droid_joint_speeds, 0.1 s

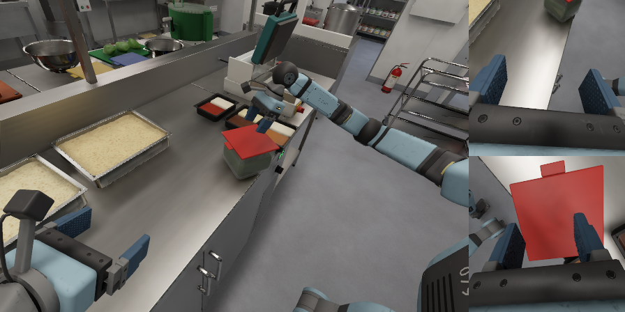R joints 64 45 -44 94 -98 94 -21, 667 -309 203, 20 37 -91, 87 -49 0, 64. L joints 52 34 -21 99 -82 79 -35, 639 221 290, 21 -89 -41, -98 -21 -5, 94. Torso joints 286. Camera 424 278 620, 34 -66 -67, -83 -54 11

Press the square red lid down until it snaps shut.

[0.05, 0.20, 0.13, 0.47, 0.23, 0.19, 0.35, 0.32, -0.01, 0.01, 0.01, -0.01, 0.01, 0.00, -0.01, 0.00, 0.000]
